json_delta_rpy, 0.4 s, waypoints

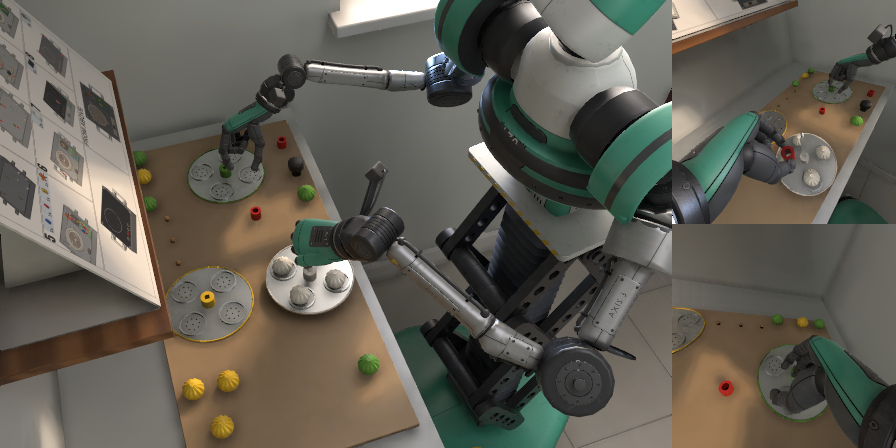R 412 -428 73, 20 38 -90, 88 -48 0, 21, tips 15 22 125, 15 72 125, 6 43 74, -10 40 66, -21 39 60. L 395 -81 186, -26 -33 -91, -79 62 0, 7, tips 15 -31 124, 15 -61 126, 6 -45 63, -10 -43 56, -22 -42 51. Base. Camera 718 609 1152, -29 -57 -77, -89 45 0

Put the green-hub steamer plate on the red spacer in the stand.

{"right": {"position": {"x": 10.6, "y": -45.6, "z": -2.0}, "rotation": {"roll": -0.3, "pitch": 0.1, "yaw": -9.5}, "thumb": {"thumb_x": -0.4, "thumb_y": 0.0, "thumb_z": -0.4}, "index": {"index_x": -0.5, "index_y": 0.0, "index_z": 0.1}, "middle": {"middle_x": 0.2, "middle_y": 0.1, "middle_z": 0.4}, "ring": {"ring_x": -0.8, "ring_y": 0.0, "ring_z": -0.1}, "little": {"little_x": 0.3, "little_y": 0.1, "little_z": 0.1}}, "left": {"position": {"x": 2.6, "y": -52.8, "z": 12.0}, "rotation": {"roll": -0.1, "pitch": -0.2, "yaw": 0.6}, "grip": 0.00, "thumb": {"thumb_x": 1.9, "thumb_y": -18.1, "thumb_z": -6.1}, "index": {"index_x": 3.1, "index_y": 18.3, "index_z": -6.8}, "middle": {"middle_x": 0.0, "middle_y": 0.0, "middle_z": -0.2}, "ring": {"ring_x": -0.1, "ring_y": -0.2, "ring_z": -0.1}, "little": {"little_x": 0.3, "little_y": 0.0, "little_z": -0.1}}, "base": {"forward": 0.0, "left": -0.1, "turn_left": 0.0}}
